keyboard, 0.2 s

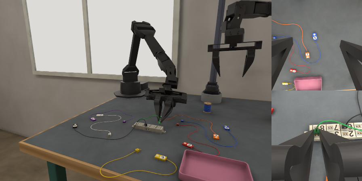R 82 222 528, -28 72 -63, -91 0 41, 7. L 327 73 566, 6 100 1, 87 -4 -49, 66. Camera 258, 0 22 98, 100 1 0

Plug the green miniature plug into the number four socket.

R> f4 x5
